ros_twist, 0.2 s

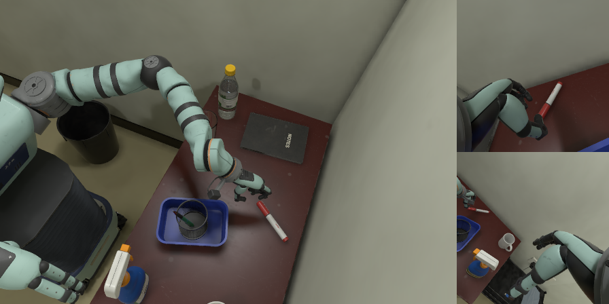R 564 -132 403, 0 0 -100, 100 0 0, 81, tips 13 -10 103, 18 89 104, 3 90 105. L 783 217 91, 19 -19 -96, -88 -46 -9, 19, tips 14 -17 90, 14 -62 92, 6 -37 62. Camera 801 -111 864, -15 49 -86, 93 37 5

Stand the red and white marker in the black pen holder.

right_twist: {linear: {x: 0.000, y: 0.000, z: 0.000}, angular: {x: 0.00, y: 0.00, z: 0.00}}
right_gripper: {position: 0.081}
right_thumb: {thumb_x: 0.000, thumb_y: 0.000, thumb_z: 0.000}
right_index: {index_x: 0.000, index_y: 0.000, index_z: 0.000}
right_middle: {middle_x: 0.000, middle_y: 0.000, middle_z: 0.000}
left_twist: {linear: {x: 0.094, y: 0.066, z: -0.091}, angular: {x: 0.52, y: 0.27, z: 0.16}}
left_gripper: {position: 0.020}
left_thumb: {thumb_x: 0.000, thumb_y: 0.000, thumb_z: 0.000}
left_index: {index_x: 0.000, index_y: 0.000, index_z: 0.000}
left_middle: {middle_x: 0.000, middle_y: 0.000, middle_z: 0.000}
